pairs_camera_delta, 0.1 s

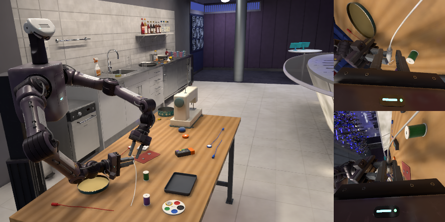R -181 253 1364, 80 -9 59, -8 96 26, 13. L -173 231 1402, -33 89 -30, 85 42 32, 30. Base. Camera 1531, -3 -96 -29

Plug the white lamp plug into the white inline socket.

R: position x=+0 y=+1 z=-1 rotation rx=-0.7 ry=-0.4 rz=+3.0 grip=-13 | L: position x=+3 y=-22 z=+8 rotation rx=+0.3 ry=+1.8 rz=-0.9 | base forward=+0 left=+0 turn_left=+0.0
